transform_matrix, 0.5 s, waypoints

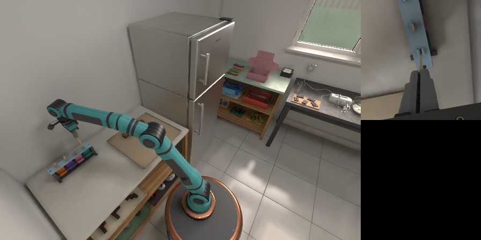R 705 533 1024, 0 -1 -100, 96 29 0, 2. Base. Camera -299 444 1835, 59 -45 -67, -61 -80 0
matrix: -0.292 0.956 0.000 0.705 0.956 0.292 -0.005 0.533 -0.005 -0.001 -1.000 1.024; gripper: 0.002
base: 0.000 0.000 0.000

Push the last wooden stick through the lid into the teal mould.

matrix: -0.299 0.954 0.003 0.704 0.954 0.299 0.003 0.535 0.001 0.004 -1.000 0.984; gripper: 0.000
